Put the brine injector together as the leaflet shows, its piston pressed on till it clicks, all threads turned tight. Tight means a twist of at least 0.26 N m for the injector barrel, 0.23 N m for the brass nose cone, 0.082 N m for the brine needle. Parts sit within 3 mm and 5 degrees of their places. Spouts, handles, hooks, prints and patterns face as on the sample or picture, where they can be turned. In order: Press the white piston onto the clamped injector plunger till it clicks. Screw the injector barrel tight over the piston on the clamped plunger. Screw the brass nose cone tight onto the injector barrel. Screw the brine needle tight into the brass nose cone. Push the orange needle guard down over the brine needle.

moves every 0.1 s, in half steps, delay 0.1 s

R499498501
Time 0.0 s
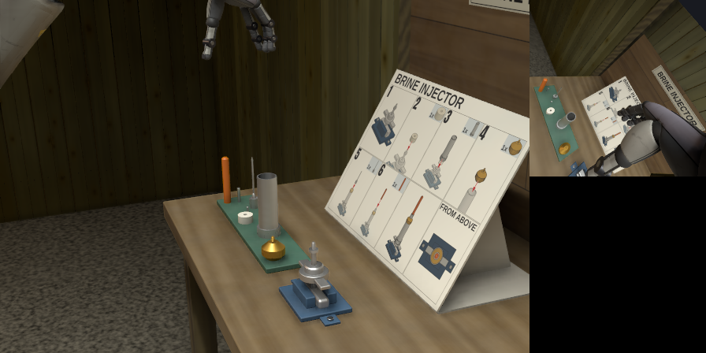C519 R487542519500600500580500560080t513490603i518589604m503590605r489590602e449503432

B505502500
B517507500
B531513500
B539516500
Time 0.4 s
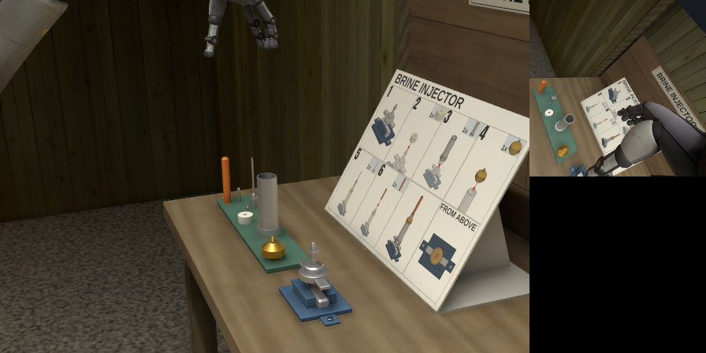C519 R490541524500600501580499560080t513490603i518589604m503590605r489590602e452503439

B538515500
R499500501 B527511500
B511504500
hold
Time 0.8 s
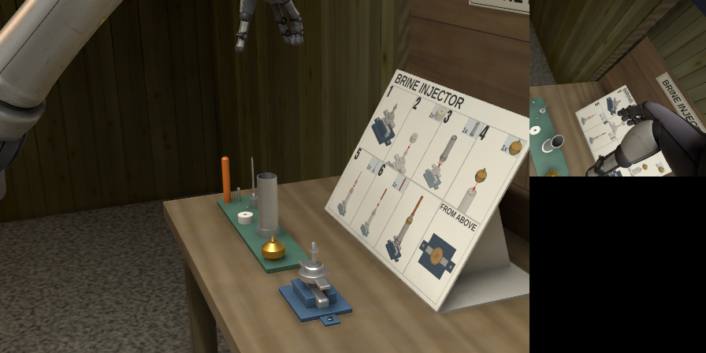C519 R499543538499600499580501560080t513490603i518589604m503590605r489590602e459502449

hold
hold
hold
hold
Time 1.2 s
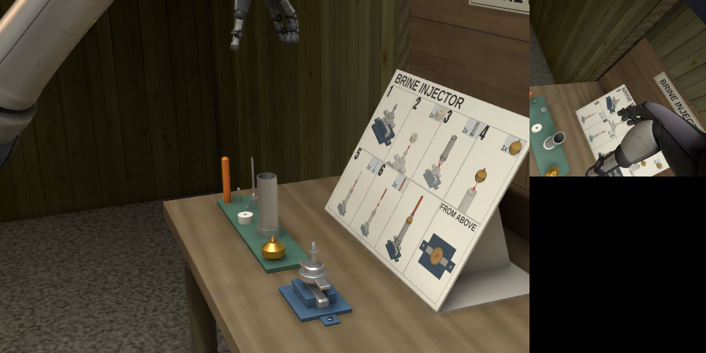C519 R497542536500600500580500560080t513490603i518589604m503590605r489590602e459503449

hold
hold
hold
Rr500498500
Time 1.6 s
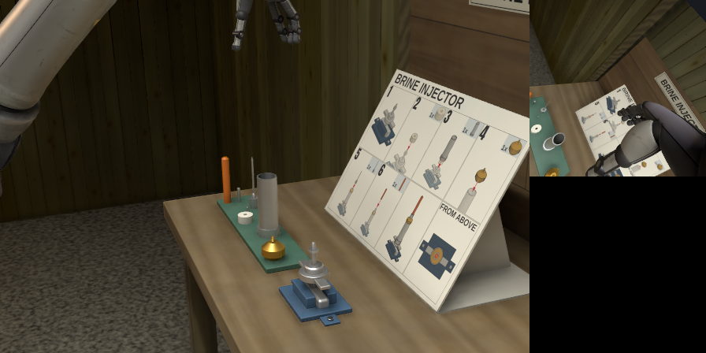C519 R497542536500600500580500560080t513490603i518589604m503590605r489590602e459503449

Ri501500500m501500500r500479500
Ri502500500r501454487
Rm502500500r502450465
Rr502466454
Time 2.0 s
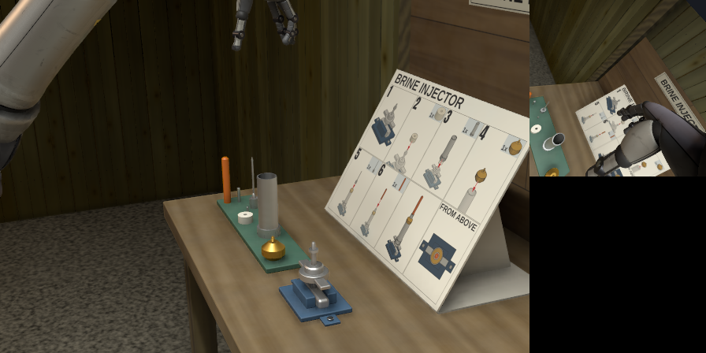C519 R497542536500600500580500560080t513490603i519589604m504590605r490546590e459503449

Rr501489468
Rr501498485
Rr500500495
R497500503
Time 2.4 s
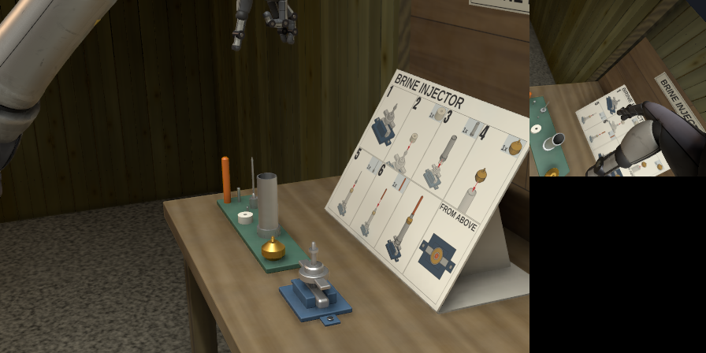C519 R497542536500600500580500560080t513489603i520589604m505590605r492534556e459503449

R495512513499502499500r500500499
R491540537496508498500e512506539
R481578570496514498500e524516571
R468612597497518500500e531530597
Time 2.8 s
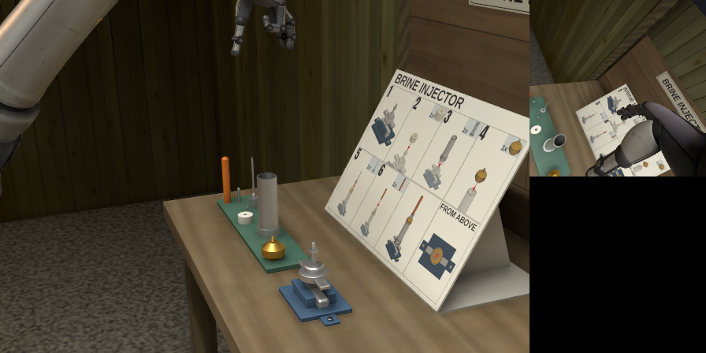C519 R496548541500600498583501556080t513489603i520589604m505590605r492534556e460503455

R453628608500518500500e531540608
R445620599503514500500e526544600
R449590574506508500500e518538574
R466552540
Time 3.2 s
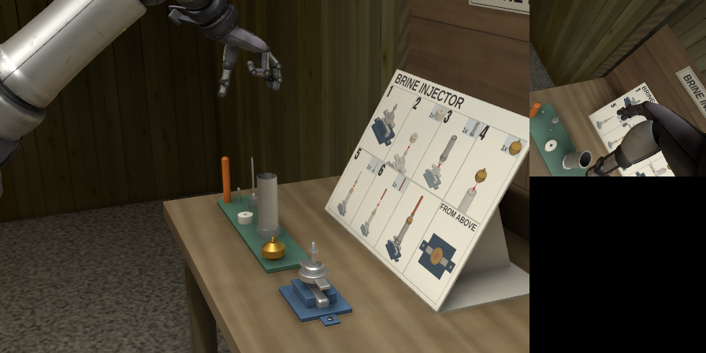C519 R488569558500600499587501549080t513489603i520589604m505590605r492534556e465510472

R484520515
R494504503
hold
hold
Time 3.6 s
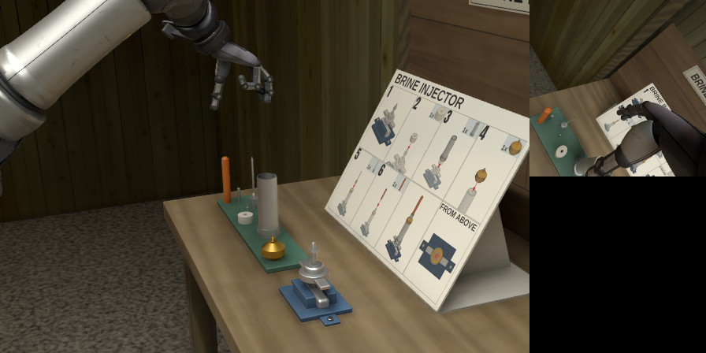C519 R486572560500600500588500548080t513489603i520589604m505590605r492534556e465511474

hold
hold
R497496500
R494496500
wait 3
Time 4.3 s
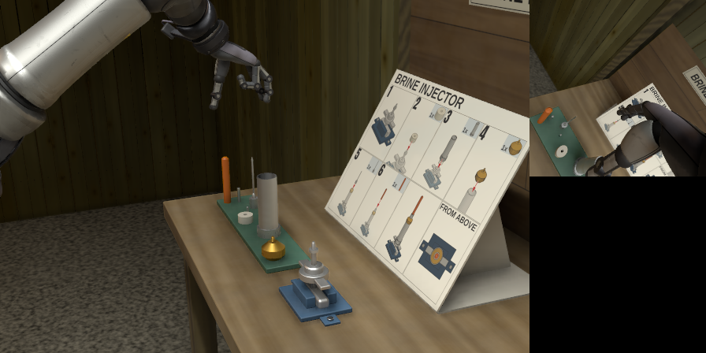C519 R486572560500600500588500548080t513489603i520589604m505590605r492534556e465511474

hold
R499504501e500508500
R499518501e500522500
R499536501e500538500
R497552500e501550501
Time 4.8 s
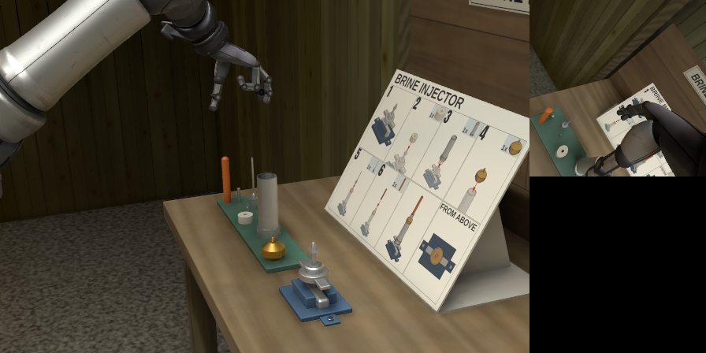C519 R486574560500600500588500548080t513489603i520589604m505590605r492534556e465514474

R497562500e501554501
R497560500e501554501
R499554501e501552501
R499548501e500550500
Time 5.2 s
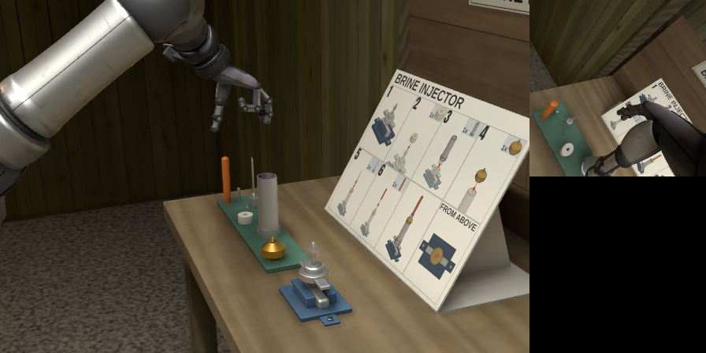C519 R486584560500600500588500548080t513489603i520589604m505590605r492534556e465524474

R497542500e499548499
R497530500e497542497
hold
hold
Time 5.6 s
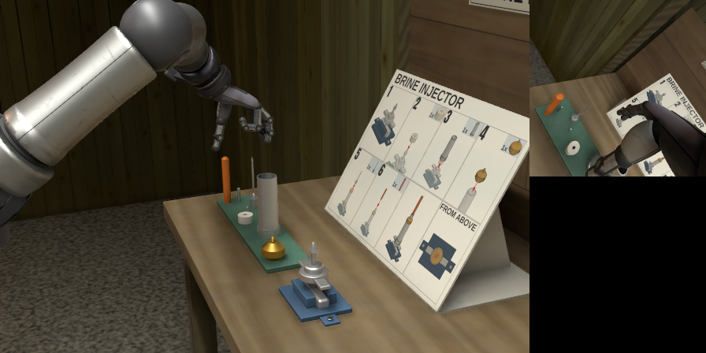C519 R486592560500600500588500548080t513489603i520589604m505590605r492534556e465531474

hold
hold
hold
R500512500t500506501i500491501m500493500
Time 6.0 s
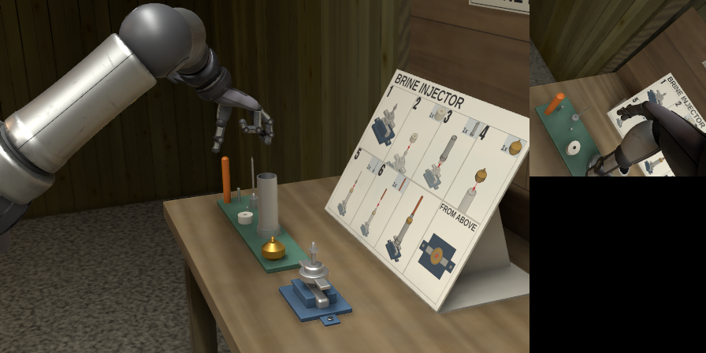C519 R486592560500600500588500548080t513489603i520589604m505590605r492534556e465531474

R500524500t500512501i500485501m500488500
R499542499m500488500
R497554500t500512500i500489500m500488500
R497576500t500512500i500495500m500488500e514526517
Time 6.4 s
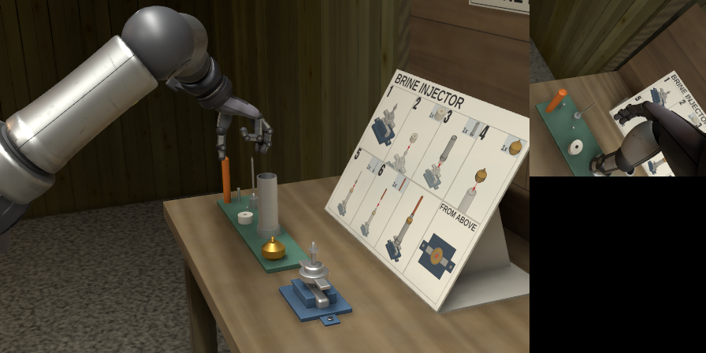C519 R486598560500600500588500548060t513502604i520574605m505576605r492534556e466533475

R499594501t500507500i500495500m500493500e518536522
R500608500500502500500t500506500i500496500m500495500e518542527
R499608501i500498500m500499500e516546529
R497590500t500508500i500497500m500497500r500500498
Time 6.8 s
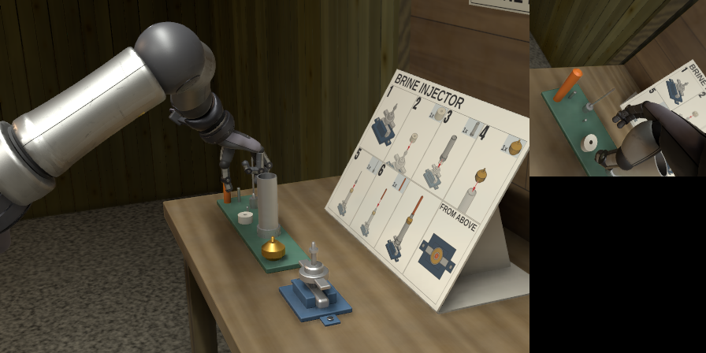C519 R486616560500600500588500548045t513510604i520568605m505568605r492534556e469540480

R497568500t500504500i500495500m500495500r500499500
R497542500t500504500m500495500
R497528500t500504500i500495500m500495500r500500501
R497516500i500495500m500495500
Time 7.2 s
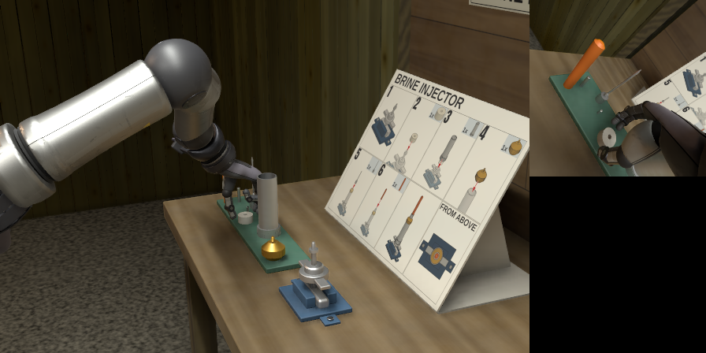C519 R486626560500600500588500548035t513516604i520563605m505563605r492533556e470544483

Rt500504500i500495500m500495500
Rt500504500i500495500m500495500
Rt500504500i500495500m500495500
Rt500504500i500495500m500495500
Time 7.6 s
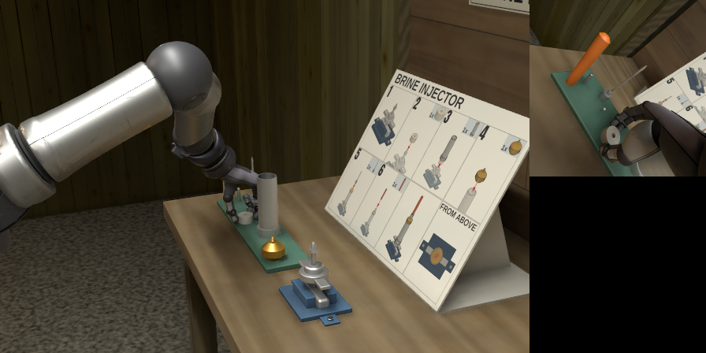C519 R486627560500600500588500548024t513520605i520557606m505557605r492534556e470545483

Rt500504500i500494500m500495500
Rt500501500i500499500m500499500
Rt500506499i500498499m500498499r500500499
R500490500t501511497i500497498m500496498r500500497
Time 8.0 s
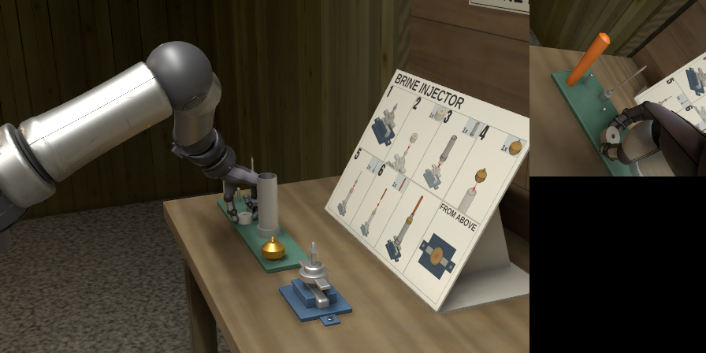C519 R486626560500600500588500548023t513520605i520555606m505556606r492534556e470545483

R500478500
R499456499i499495499m500494498
R497438497r500500498
R499416496r500500498
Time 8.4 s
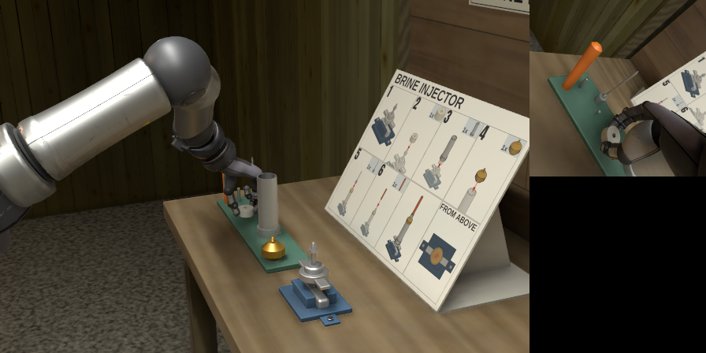C519 R486620560500600500588500548021t513522604i520555605m506556606r492534553e469541481

R500396494r500500498e490460463
R503378486e489458453
R506368475r500500498e486456444
R512368458e486458433
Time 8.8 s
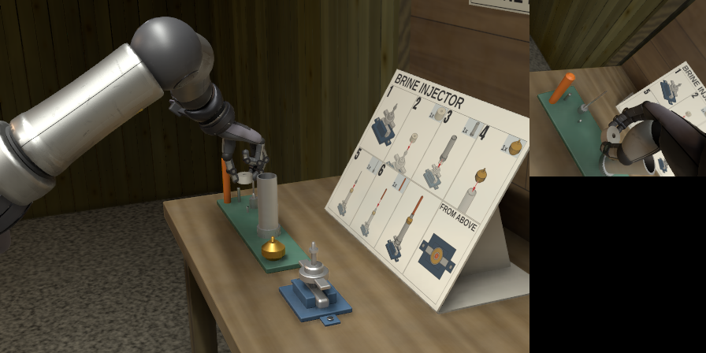C519 R487597557500600500588500548021t513521604i520554605m506555606r492534550e467534474

R520376440e489466419
R531402413r500501498e494480401
R538430392e499498385
R546466377
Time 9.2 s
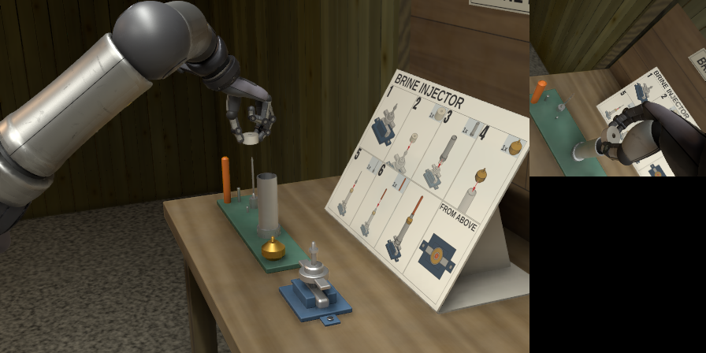C519 R492582544500600500588500548021t513521604i520554605m506555606r492535548e466529457

R547492370
R547516370r500501499
R546528371e496564380
R544540372
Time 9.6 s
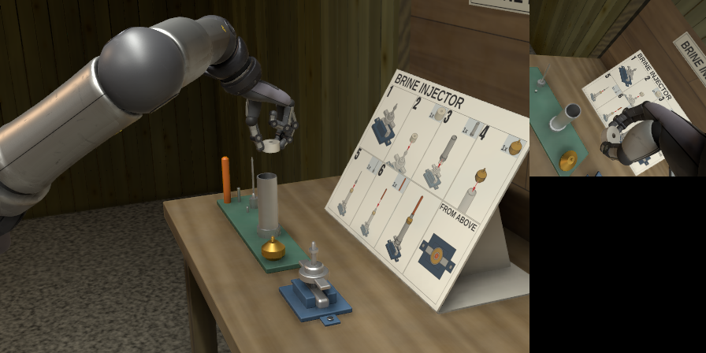C519 R503584518500600501588500548021t513521604i520554605m506555606r492536547e466537435

R546546374
R544552378
R543556382
R535558400
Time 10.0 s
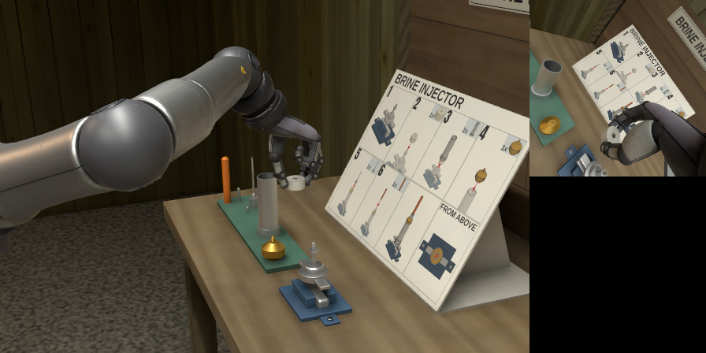C519 R510592499500600500588500548021t513521604i520554605m506555606r492536547e463553416

R528554422
R515544452
R506534478
R502522493
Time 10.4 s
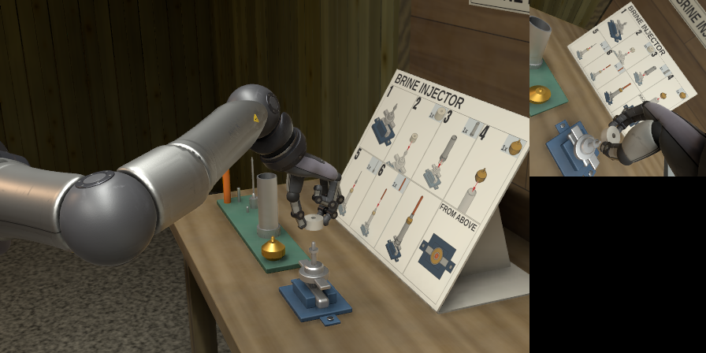C519 R514601488500600500588500548021t513521604i520554605m506555606r492536547e460564409

hold
hold
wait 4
R498500504
hold
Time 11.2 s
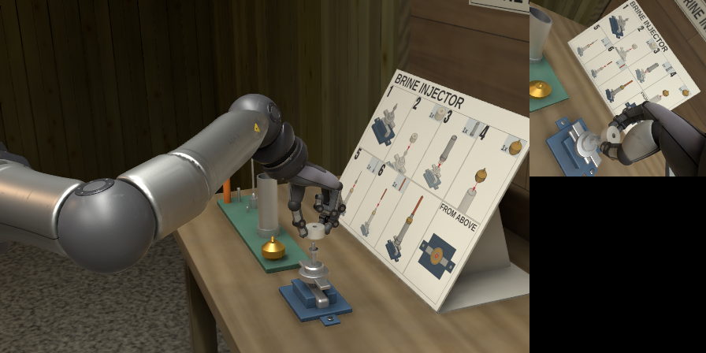C519 R514602488500600500588500548021t513521604i520554605m506555606r492536547e460565409

hold
hold
hold
R497502503500500497500
R494506503
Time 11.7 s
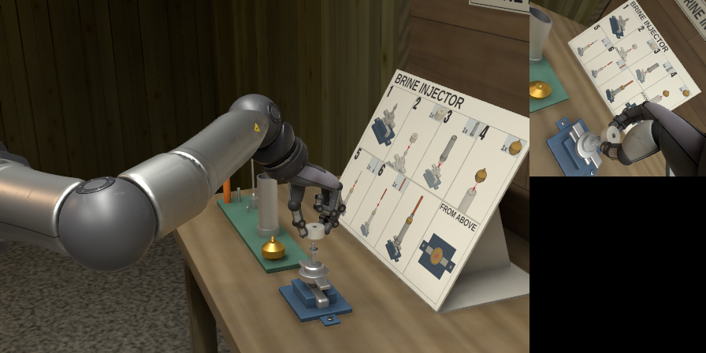C519 R514602488500600500588500548021t513521604i520554605m506555606r492536547e460565409

R493510504500500497500
R496512501
R497512503
R499512501
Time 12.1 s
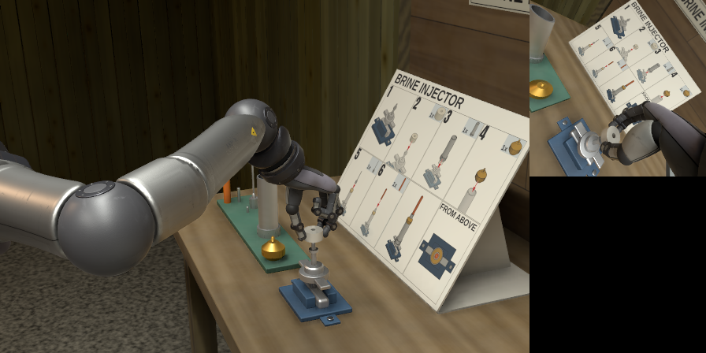C519 R514604488501600500588499548021t513521604i520554605m506555606r492536547e459566409

R499512501
R499512501
R499510501
R499506501
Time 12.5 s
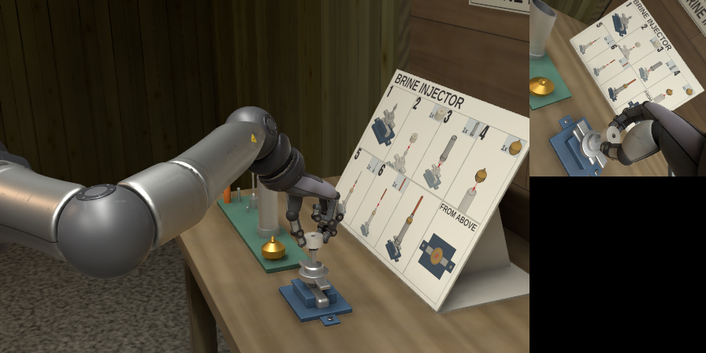C519 R514607488501600500588499548021t513521604i520554605m506555605r492536547e459567409

R497504503
hold
hold
R500500503t502507499i500497500m500496499
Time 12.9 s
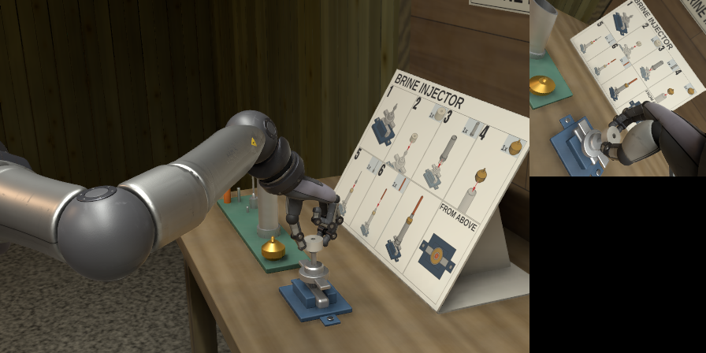C519 R513607488502600500588499548020t512521604i520554605m506555605r492536547e459567409

R500498503500500503500t501502500i500499500m500499500
R500492503t500499500i500501500m500501500
R499486501t500498500i500502500m500502500
R499478501t500497500i500504500m500503500
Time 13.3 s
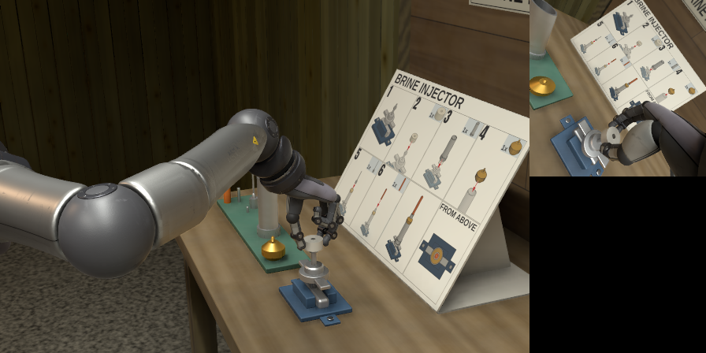C519 R514606488500600500588500548024t512519605i520555606m506557606r492536547e460566409

R499474501t500496500i500505500m500504500
R499478501i500506500m500505500r500499504
R499484501t500499500
R500490500r500499504
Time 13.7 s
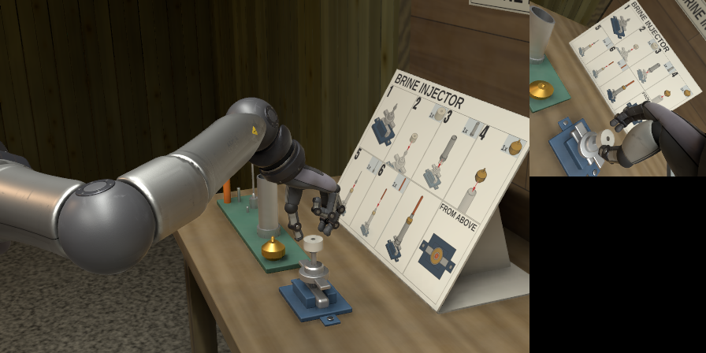C519 R513603488500600500588500548032t512516605i520561606m506561606r492535550e460565409

Rt501506500i500494500m500494500r500499506
R500494500
R500496500t500506500i500493500
Rt500505500i500493500m500494500
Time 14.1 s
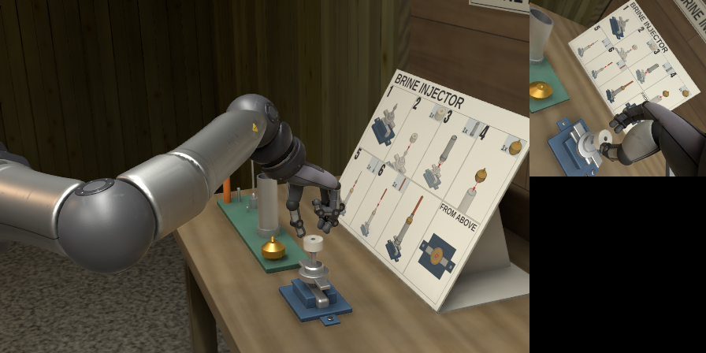C519 R514602488500600500588500548022t513522605i520556606m506556606r492534555e460565409

R500500500t500504500i500493500m500494500
R499502501t500504500i500493499m500494499
R499504501t500505500i500495499m500494499
R499506501t500505500
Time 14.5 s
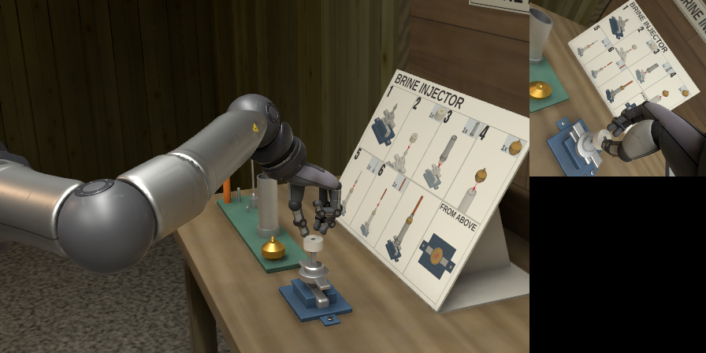C519 R514602488500600500588500548009t513526605i520548605m506549605r492534556e460565409

R499506501t500505500
R499508501t500503499i500499500
R499510501t501509497i499495499m499495498r500500498
R499514501t500503499i500499500m500499500r500500499
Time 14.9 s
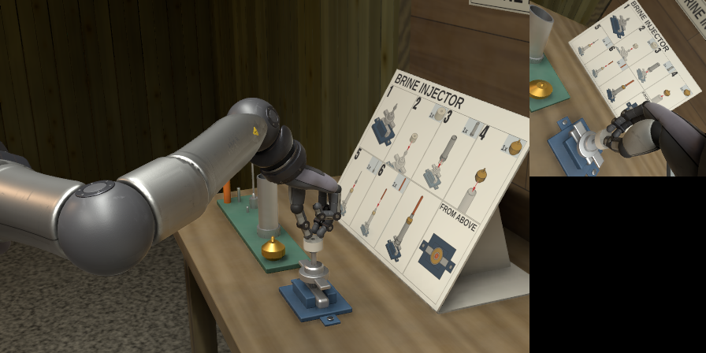C519 R514604488500600500588500548001t513532604i520546605m505546605r492534555e460566409

R499516501t500508498i499497499m500496499r500500498
R497520500t501512496i499496498m500495498r500500498
R497526500t501508497i499497499m500497498
R500530500t500506498r500500498
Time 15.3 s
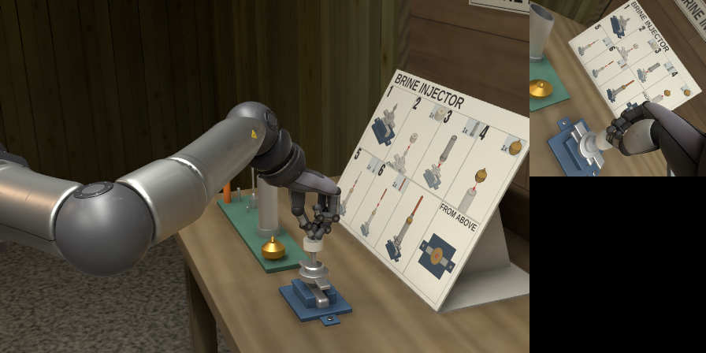C519 R514604488502600501588498548000t513538602i519544604m505543604r492534553e459566409

R499534499t500503499i500498500m499500500r500500498
Rt500501500r500500498
Rr500500498
R499532499r500500498
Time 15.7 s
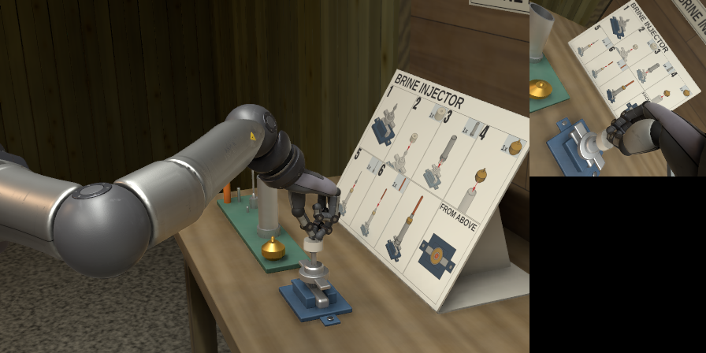C519 R514605488503600502588497548000t513538602i519544605m504544604r492534549e459566409

Ri500499500r500501498
Rt499500500
Rm501500501
R499524499t500499501
R497514497
R499500499i500500499r500500501
R497486500t499498501i500501500m500501501
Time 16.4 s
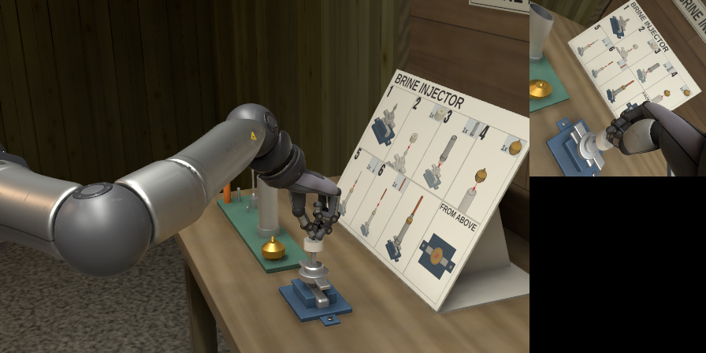C519 R514604488502600501588498548000t514538603i520544605m505544604r492535549e459566409

R496470504497498503500m500501500r500500502
R494456514500496500500t499498500m500502500
R485456545500492500500t499492501i500506501m500507501r500499502
R478462579500488500500t499481502i501517502m500518502r500499504
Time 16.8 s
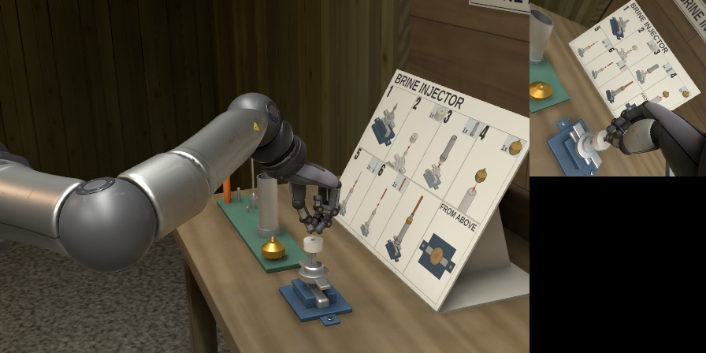C519 R513600489500600500587500549000t513535604i520546605m505545604r492535551e460562411

R469470612500486500500t500475501i500523501m500522501r500499504e533412570
R463476632500484500500t500479500i500519500m500519500r500500504e536412590
R459482643500482500500m500511499r500500502e535420604
R456486646500482500500i500504499e531430614
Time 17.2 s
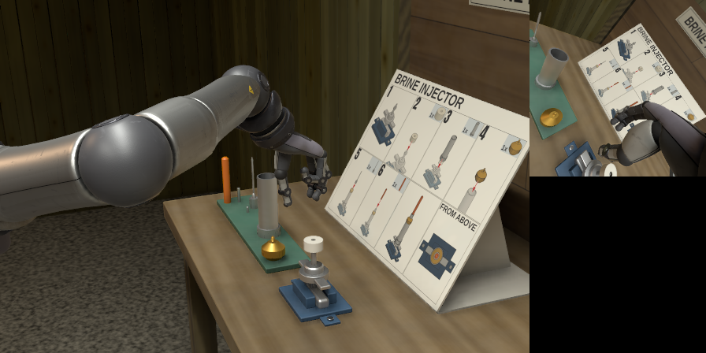C519 R508594508500600500583500556043t512511605i520568606m505568606r492534555e466546426

R456490646501482501500
R457494643503482500500
R463500626503484500500
R469508601501488499500
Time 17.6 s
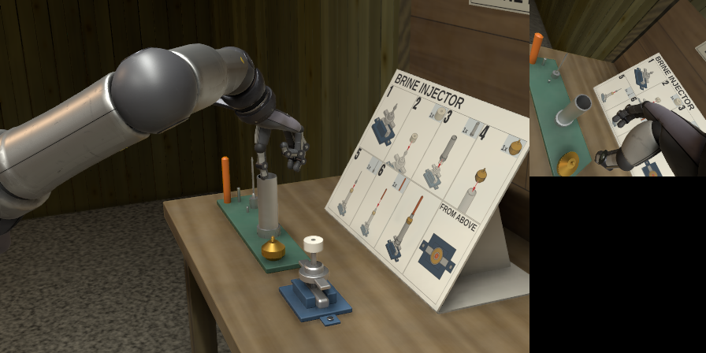C519 R500593536500600500575500566049t512508605i520570605m505570605r492534555e470537447

R478514567500492500500
R488518536500494500500
R494514514
R496508504
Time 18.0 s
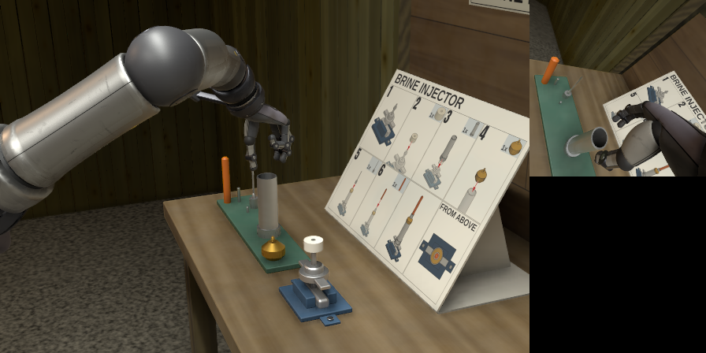C519 R497596545500600500572501569049t512508605i520570605m505570605r492534555e470536455

hold
R499500501
hold
hold
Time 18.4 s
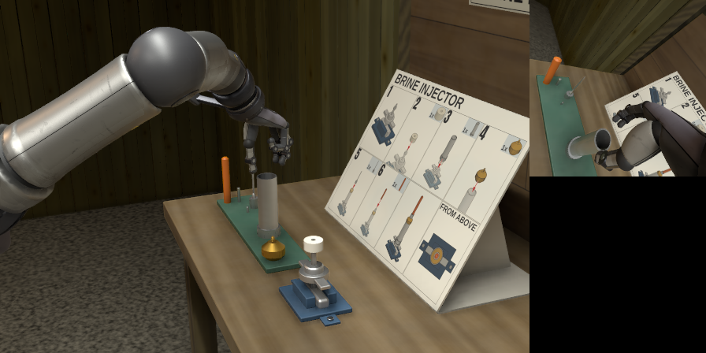C519 R497596545500600500572500569049t512508605i520570605m505570605r492534555e470536456

R497500500
R497502500
R497512500e506510497
R499524499
R500538500
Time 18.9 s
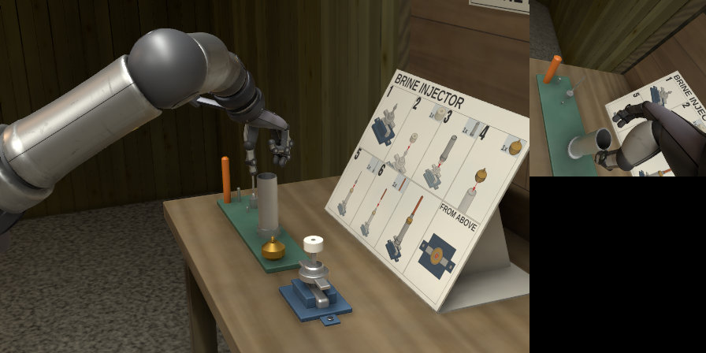C519 R497598545500600500572500569049t512508605i520570605m505570605r492534555e471537456

R499544501t500506500i500496500m500496500
R499540501i500495500m500495500
R497530500t500506500i500495500m500495500
R497516500t500505500i500495500m500495500
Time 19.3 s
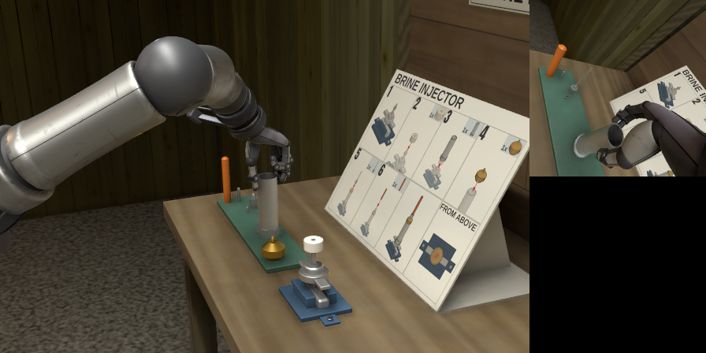C519 R497606545500600500572500569039t512514605i520565605m505566605r492534555e472539457

R496508501t500504500i500495500m500495500
Rt500504500i500495500m500495500
Rt500499500i500495500m500495500
R499500501i500495500m500495500
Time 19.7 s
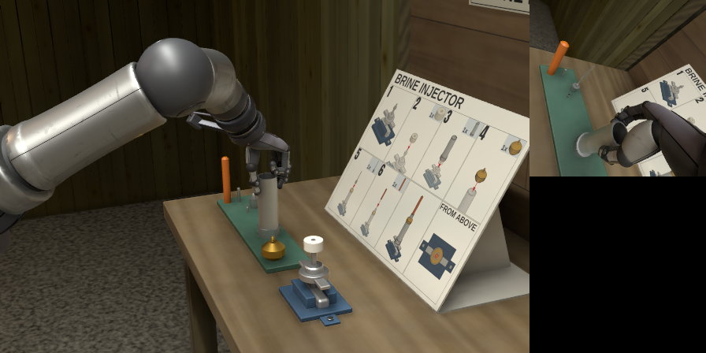C519 R497607545500600500572500569032t512516605i520560605m505560605r492534555e472540457

Ri500495500m500495500
Rt501508499i500498499m500499499
Rt501516497i499497499m500497498r500500498
Rt502521495i499495498m500495497
